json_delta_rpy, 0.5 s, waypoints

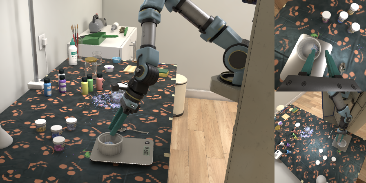R 643 -287 76, 45 -20 -87, -41 -91 0, 34. Camera 1222 587 663, -57 -73 -38, -80 60 5

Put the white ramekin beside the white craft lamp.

{"arm": {"position": {"x": 15.9, "y": -6.3, "z": -28.3}, "rotation": {"roll": 0.0, "pitch": -0.1, "yaw": 0.0}}}
